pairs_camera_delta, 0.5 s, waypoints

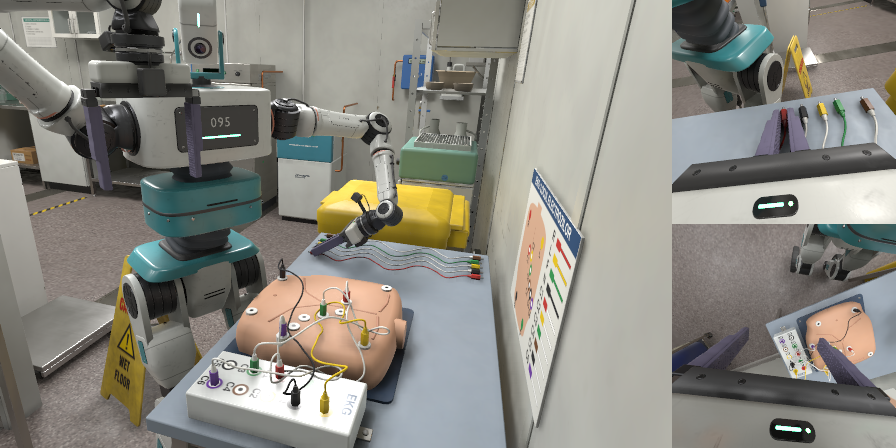R -287 -78 676, -3 94 34, 74 -21 65, 128. L -57 80 1315, -80 43 42, 30 -31 90, 14. Base. Camera 538, 3 -94 -34

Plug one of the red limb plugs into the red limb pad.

R: position x=+0 y=+0 z=+0 | L: position x=+23 y=-100 z=-81 rotation rx=-9.5 ry=+19.8 rz=-13.6 grip=-14 | base forward=+0 left=+0 turn_left=+0.0
